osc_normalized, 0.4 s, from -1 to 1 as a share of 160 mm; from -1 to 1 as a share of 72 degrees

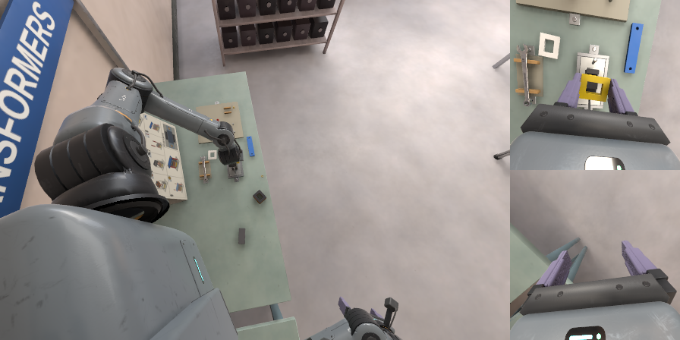R 398 -280 142, 18 15 -97, 68 -73 2, 94. L 280 442 82, 14 34 -93, 93 -38 0, 50. Base. Head 62 69. Camera 186 49 923, 17 32 -93, 88 -47 0

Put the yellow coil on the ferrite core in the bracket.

[0.000, 0.000, 0.000, 0.000, 0.000, 0.000, -1.00, -0.012, 0.012, -0.068, -0.002, 0.000, 0.035, 0.07, 0.000, 0.000, 0.000, 0.000, 0.000]
